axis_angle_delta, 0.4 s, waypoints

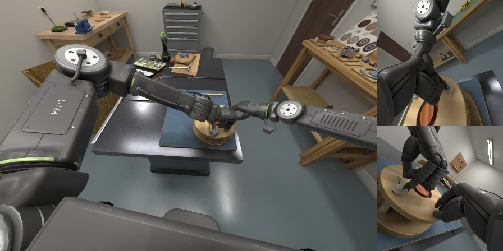R 544 -114 104, 21 35 -91, 46 79 41, 5, tips 13 30 104, 17 48 105, 3 49 105, -11 49 103, -23 51 92. L 475 -90 107, 14 -22 -97, -51 82 -26, 0, tips 17 -37 67, 16 -33 101, 5 -37 62, -8 -34 56, -19 -33 50. Base. Camera 127 14 518, 62 11 -78, 18 -98 0

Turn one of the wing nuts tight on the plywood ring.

right position: 0.0 0.0 -0.7; rotation: -0.26 -0.15 0.95 0.6; gripper: 2.0; thumb: 0.0 -1.4 0.2; middle: 0.0 0.0 0.0; ring: 0.0 0.0 0.0; little: 0.0 0.0 0.0
left position: -2.6 0.0 -0.2; rotation: -0.26 0.83 -0.49 0.2; thumb: 0.0 0.0 0.0; index: -0.1 -0.4 0.2; middle: 0.0 0.0 0.0; ring: 0.0 0.0 0.0; little: 0.0 0.0 0.0
base: 0.1 0.0 0.0
